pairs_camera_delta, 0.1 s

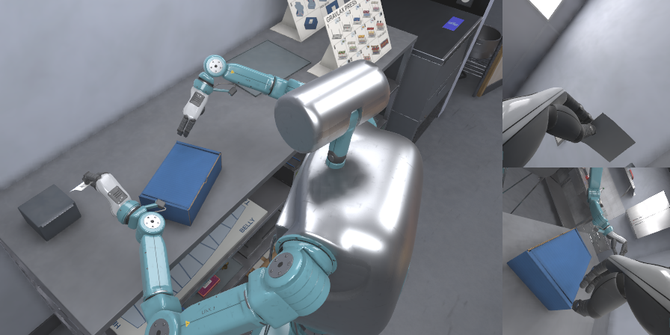R -206 -123 1341, -37 61 70, -33 62 -71, 25, tips 15 27 125, 21 66 125, 5 67 125. L -427 39 1117, -77 -12 62, 30 79 53, 0, tips 16 -41 124, 21 -52 126, 4 -53 125. Base. Camera 1040, 2 -68 -73

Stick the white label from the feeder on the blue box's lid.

R: position x=+0 y=+0 z=+0 grip=-1 thumb thumb_x=+0 thumb_y=+0 thumb_z=+0 index index_x=+0 index_y=+0 index_z=-1 middle middle_x=+0 middle_y=+0 middle_z=+0 | L: position x=+49 y=-21 z=+20 rotation rx=-0.1 ry=-1.9 rz=-2.3 thumb thumb_x=+2 thumb_y=-9 thumb_z=-3 index index_x=-1 index_y=+9 index_z=-3 middle middle_x=+0 middle_y=+4 middle_z=-2 | base forward=+0 left=+0 turn_left=+0.0
